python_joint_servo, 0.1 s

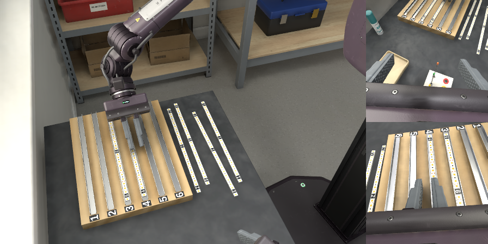R joints 73 48 -104 55 -35 54 -144, 594 -258 48, 13 79 -59, 98 -18 -3, 15. L joints 85 54 -98 87 -34 32 -126, 591 132 172, 19 -78 -60, -98 -20 -5, 110. Torso joints 738. Camera 740 304 743, -30 -61 -74, -89 46 -1
right.servo_j([1.282, 0.839, -1.809, 0.967, -0.615, 0.942, -2.518])
right.gripper.move(0.015)
left.servo_j([1.482, 0.947, -1.717, 1.513, -0.602, 0.557, -2.195])
left.gripper.move(0.110)
torso.move(0.738)

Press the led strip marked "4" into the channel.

right.servo_j([1.271, 0.826, -1.814, 0.947, -0.606, 0.952, -2.522])
left.servo_j([1.482, 0.946, -1.717, 1.512, -0.602, 0.557, -2.195])
